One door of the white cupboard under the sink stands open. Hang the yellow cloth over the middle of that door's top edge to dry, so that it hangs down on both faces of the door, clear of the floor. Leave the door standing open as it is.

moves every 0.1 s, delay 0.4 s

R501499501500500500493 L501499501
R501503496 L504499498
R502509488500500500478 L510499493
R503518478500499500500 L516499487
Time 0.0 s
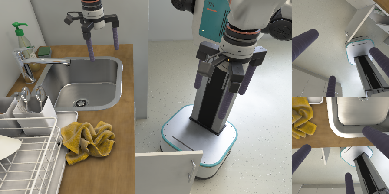C542 R459603425500600500426500567116e517500495 L550592347500600500426500567116e628500401

R504525469500498500483 L521499481
R504530463 L521500481
R504533461499499501494 L517500486
R503535464499498501500 L511499492
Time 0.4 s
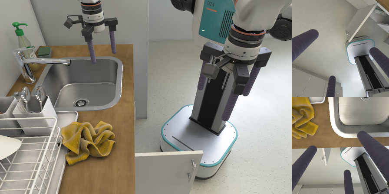C542 R459607419500600500425500567094e516503489 L554592344500600500426500567116e631500400

R503537467
R503539470499499500500
R502540472499499500500
R501534478
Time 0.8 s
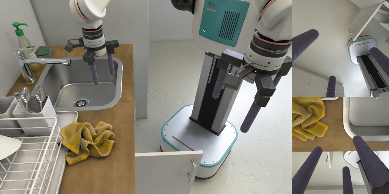C542 R461622402500600501424500565072e512514475 L561592337500600500426500567116e635501398

R502525485499499501500
R501514492
hold
R500499501
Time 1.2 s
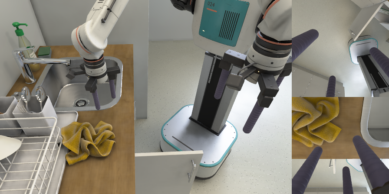C542 R462638390501600501423500564072e509525465 L561592337500600500426500567116e635501398

hold
hold
hold
hold
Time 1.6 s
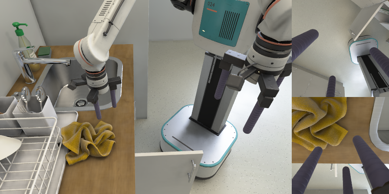C542 R462643387500600500423500563072e508531460 L561592337500600500426500567116e635501398

R500498503 L500498503
hold
hold
hold
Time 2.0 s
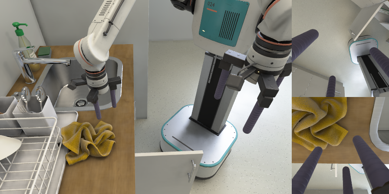C542 R462643387500600500423500563072e508531460 L561592337500600500426500567116e635501398

R500501501
R500507501
R500514501
R500523501
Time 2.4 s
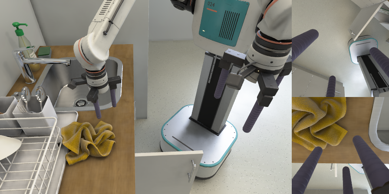C542 R462643387500600500423500563072e508531461 L561592337500600500426500567116e635501398

R501529501
R501528501
R500523501
R500518501
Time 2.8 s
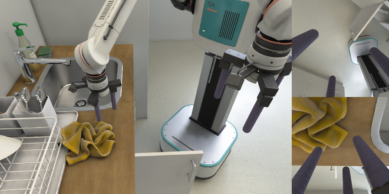C542 R462648387500600500423500563072e508533460 L561592337500600500426500567116e635501398

R501515501
R501514501
R500513502
hold
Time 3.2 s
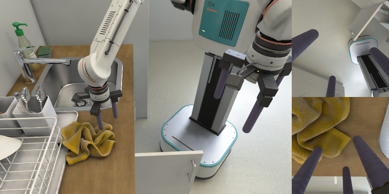C542 R462660387500600500423500563072e506539457 L561592337500600500426500567116e635501398

R500501501
hold
R500500502500500500490
R500500502500500500480
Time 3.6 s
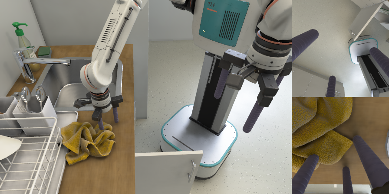C542 R462666387500600500423500563072e505543455 L561592337500600500426500567116e635501398

hold
hold
hold
hold
hold
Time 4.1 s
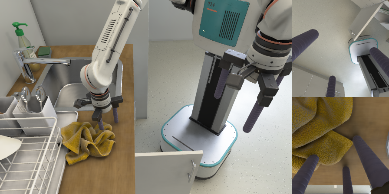C542 R462666387499600500423500563065e505544455 L561592337500600500426500567116e635501398

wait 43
R500499501500500499490
R500499501500500499490
R501500502500500500490
hold
hold
R500499501
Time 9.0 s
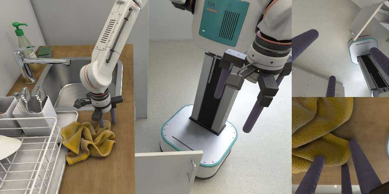C542 R462666387500600500423500563052e505544455 L561592337500600500426500567116e635501398

hold
R500500501500500500490
hold
hold
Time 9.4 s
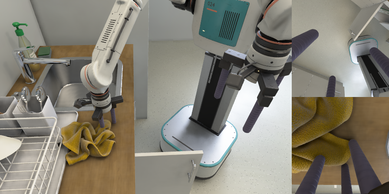C542 R462666387500600500423500563042e505544455 L561592337500600500426500567116e635501398

hold
hold
hold
hold
hold
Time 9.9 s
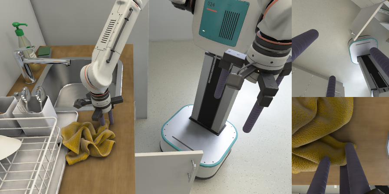C542 R462666387499600500423499563032e505544455 L561592337500600500426500567116e635501398

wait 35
R500499502500500499490
R500499502500500499490
R501499501500500500490
R501499501500500500492
hold
hold
R500500501499500500493
R500499501499500500493
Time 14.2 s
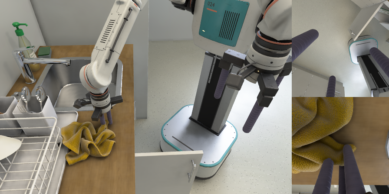C542 R462666387500600500423500563022e505544455 L561592337500600500426500567116e635501398

R500499502500500500495
R500499502500500500495
R500499501500500500495
hold
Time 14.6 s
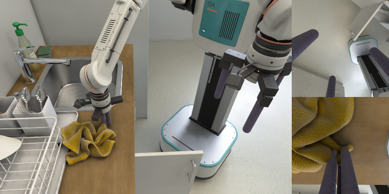C542 R462666387500600500423500563009e505543455 L561592337500600500426500567116e635501398

hold
hold
hold
hold
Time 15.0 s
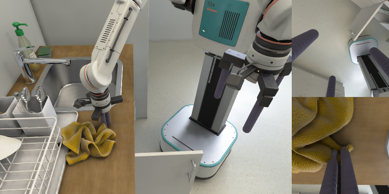C542 R462666387500600500423500563009e505544455 L561592337500600500426500567116e635501398

R501489502
R501479502
R503471500
R506466499
R509463497499500500500
R512460496
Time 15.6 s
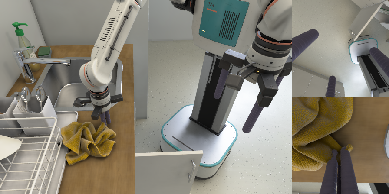C542 R462661387500600500423500563009e505541456 L561592337500600500426500567116e635501398

R515456495499500500500
R517453494498500499500
R517451493498500499500
R517451494498500499500
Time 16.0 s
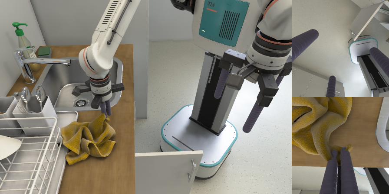C542 R466646385500600499423500563009e510531459 L561592337500600500426500567116e635501398

R519452493498500500500
R521453492498499500500
R525456490498500499500
R529461488498500499500
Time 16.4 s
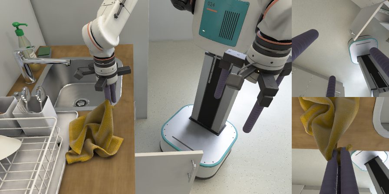C542 R473624382500600495423503563009e516520465 L561592337500600500426500567116e635501398

R535470485497500500500
R541480483497500500500e515496499
R545494482497500499500e508500497
R545506482497500499500e502504495
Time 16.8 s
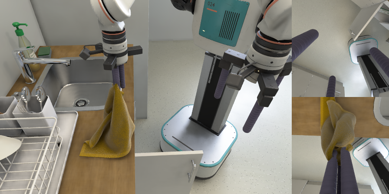C542 R484605377500600492422505563009e524513468 L561592337500600500426500567116e635501398

R543515482497500499500e500507492
R542519482497500499500e500509489
R541521483497500500500e499511488
R538520485497500500500e499512488
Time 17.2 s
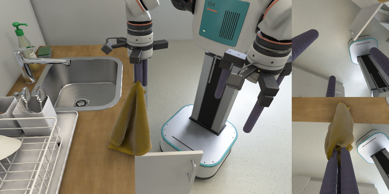C542 R501601369500599489423507563009e529511468 L561592337500600500426500567116e635501398

R531515488497500499500e497511490
R522510492e496510492
R511504497e495507495
R503500501499499500500
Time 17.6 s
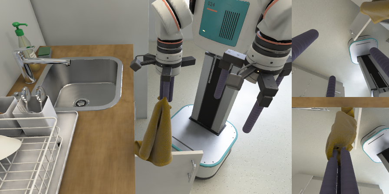C542 R520610361500599485423510563009e530514464 L561592337500600500426500567116e635501398

R499498502
hold
hold
hold
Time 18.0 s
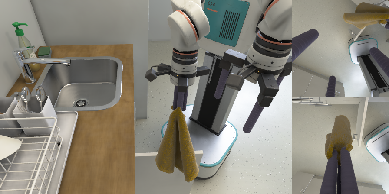C542 R528614358501599483422511562009e530517462 L561592337500600500426500567116e635501398

hold
hold
hold
hold
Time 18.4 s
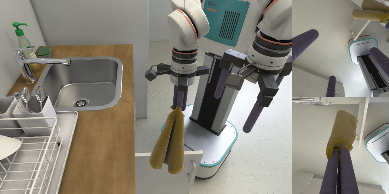C542 R528614358501599483422511562009e530517462 L561592337500600500426500567116e635501398

hold
hold
hold
hold
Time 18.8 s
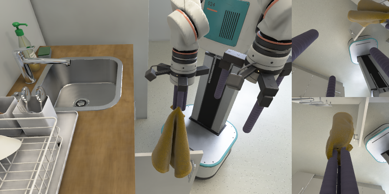C542 R528614358501599483422511562009e530517462 L561592337500600500426500567116e635501398

hold
hold
hold
hold
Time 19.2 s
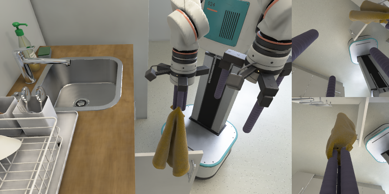C542 R528614358501599483422511562009e530517462 L561592337500600500426500567116e635501398

hold
hold
hold
hold
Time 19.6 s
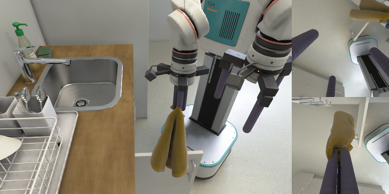C542 R528614358501599483422511562009e530517462 L561592337500600500426500567116e635501398

hold
hold
hold
hold
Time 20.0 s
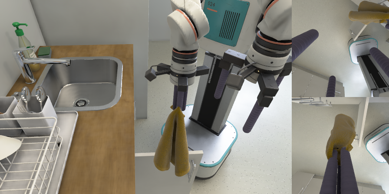C542 R528614358501599483422511562009e530517462 L561592337500600500426500567116e635501398

hold
hold
hold
hold
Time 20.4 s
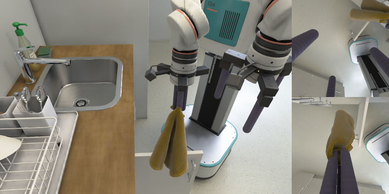C542 R528614358501599483422511562009e530517462 L561592337500600500426500567116e635501398

hold
hold
hold
hold
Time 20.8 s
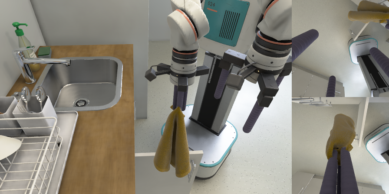C542 R528614358501599483422511562009e530517462 L561592337500600500426500567116e635501398

hold
hold
hold
hold
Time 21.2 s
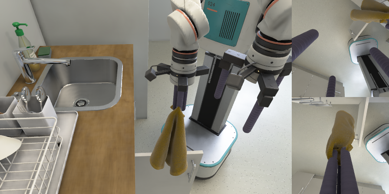C542 R528614358501599483422511562009e530517462 L561592337500600500426500567116e635501398

hold
hold
hold
hold
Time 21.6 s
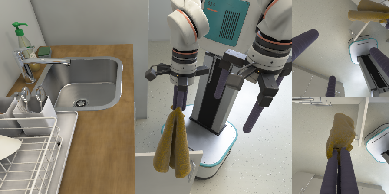C542 R528614358501599483422511562009e530517462 L561592337500600500426500567116e635501398

hold
hold
hold
hold
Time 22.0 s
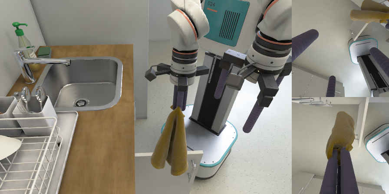C542 R528614358501599483422511562009e530517462 L561592337500600500426500567116e635501398

hold
hold
hold
hold
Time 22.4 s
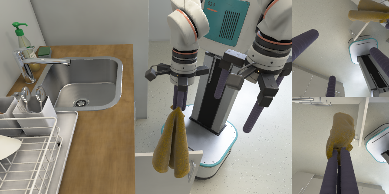C542 R528614358501599483422511562009e530517462 L561592337500600500426500567116e635501398

hold
hold
hold
hold
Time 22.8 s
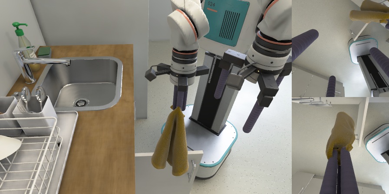C542 R528614358501599483422511562009e530517462 L561592337500600500426500567116e635501398

hold
hold
hold
hold
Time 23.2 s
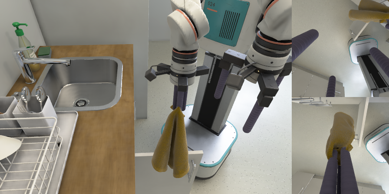C542 R528614358501599483422511562009e530517462 L561592337500600500426500567116e635501398

hold
hold
hold
hold
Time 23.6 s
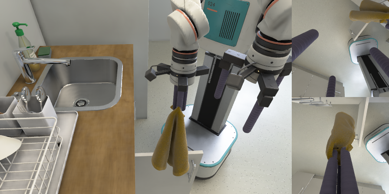C542 R528614358501599483422511562009e530517462 L561592337500600500426500567116e635501398

Re491506498
Re481509499
Re477510500
Re477511499
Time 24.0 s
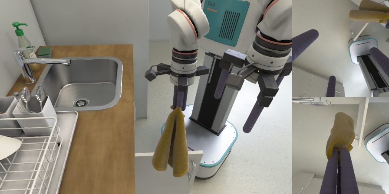C542 R528614358501599483422511562009e530517462 L561592337500600500426500567116e635501398

Re477513499
Re478514499
Re479515498
Re479516498
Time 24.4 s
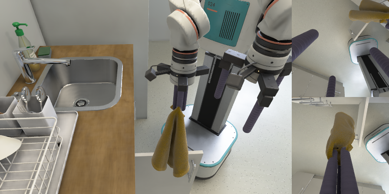C542 R527614358501599483422511562009e523519462 L561592337500600500426500567116e635501398

Re479518498
Re480519498
Re482519497
Re482520497
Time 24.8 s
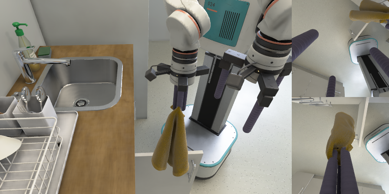C542 R528614358501599483422511562009e512525463 L561592337500600500426500567116e635501398

R501500502e484520497
R501509502
R500520502
R500532502
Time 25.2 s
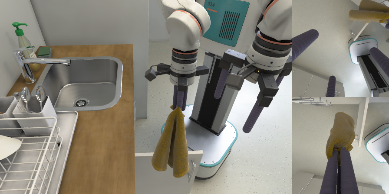C542 R528614358501599483422511562009e505530463 L561592337500600500426500567116e635501398

R500543503
R500550503e495523490
R500552503e494527489
R500552503e496527489
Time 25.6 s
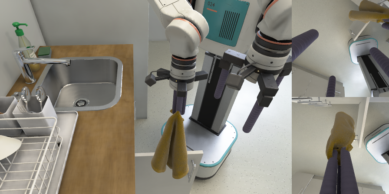C542 R528620358501599483422511562009e501536462 L561592337500600500426500567116e635501398

R500551503e498527489
R500551504e499528489
R500551505e499529490
R500549510e498526493
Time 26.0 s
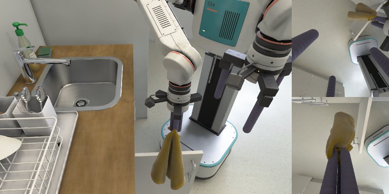C542 R527643358501599483422511562009e499545458 L561592337500600500426500567116e635501398

R500545517e496520497
R498534528498500500500e490508505
R498521539e486494513
R498509546e486485516
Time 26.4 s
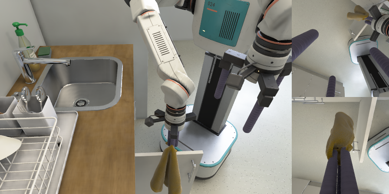C542 R527670361501599483422511562009e498559453 L561592337500600500426500567116e635501398

R498503549499500500500e487481518
R497503548e489483517
R498505545e491485515
R498508543499500500500e493489512
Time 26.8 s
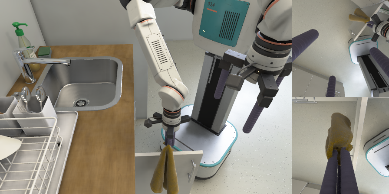C542 R527681373501598481422512562009e495558456 L561592337500600500426500567116e635501398

R498513542e494493510
R499519540498500499500e493502507
R498524536498500499500e483516510
R499529532498500500500e477529511
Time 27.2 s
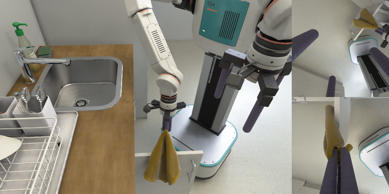C542 R525683396501598479422514561009e490548465 L561592337500600500426500567116e635501398

R498534527497500500500e476538511
R499537521496500500500
R500539515
R500539509497500500500
